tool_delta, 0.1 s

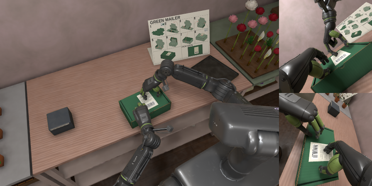R 19 887 641, 15 99 2, -99 15 -2, 54, tips 15 14 124, 24 84 126, 6 82 126, -10 40 66, -22 39 60. L -38 888 550, -18 75 64, 21 66 -72, 16, tips 16 -32 124, 24 -63 125, 6 -63 125, -10 -40 66, -21 -39 60. Base. Camera 1806, -5 80 60, 100 6 0

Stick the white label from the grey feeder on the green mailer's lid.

R516490510503501499498t500500500i501496499m501499500r500500500l500500500 L500501503500500500508t499508501i500500500m500500500r500500499l500500500 B500500500
